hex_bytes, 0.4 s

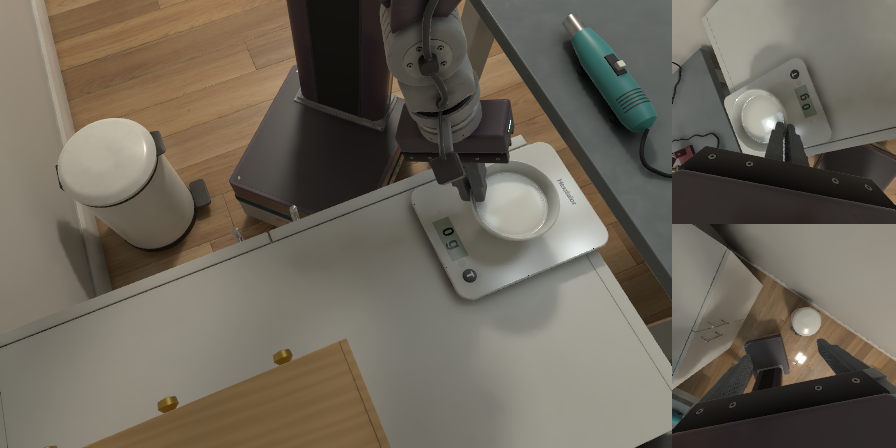R -486 281 472, 0 100 0, -92 0 39, 110. L 150 570 275, 35 93 -10, -90 36 24, 6. Camera 646, -3 93 37, 100 4 0

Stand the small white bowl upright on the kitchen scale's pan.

8017FA7FF8008008000007877729328017D97B5FF7
